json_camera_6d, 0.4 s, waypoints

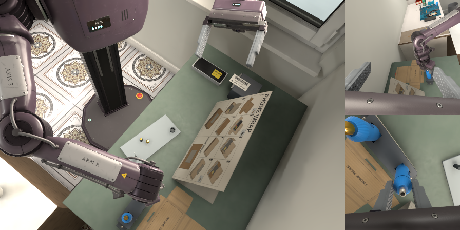R -90 263 817, -11 40 91, -38 -86 33, 32. L 114 -131 519, -32 95 1, -83 -28 48, 110. Base. Camera 974, 10 -40 -91
{"right": {"position": [-0.090, 0.263, 0.817], "rotation": [-0.918, 0.312, -0.247, -0.383, -0.861, 0.334], "gripper": 0.032}, "left": {"position": [0.114, -0.131, 0.519], "rotation": [-0.456, -0.147, -0.878, -0.831, -0.283, 0.479], "gripper": 0.110}, "base": [0.000, 0.000, 0.000]}

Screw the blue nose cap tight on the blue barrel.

{"right": {"position": [-0.090, 0.264, 0.817], "rotation": [-0.867, -0.485, 0.115, 0.487, -0.777, 0.398], "gripper": 0.026}, "left": {"position": [0.114, -0.131, 0.519], "rotation": [-0.457, -0.147, -0.877, -0.830, -0.282, 0.480], "gripper": 0.110}, "base": [0.000, 0.000, 0.000]}
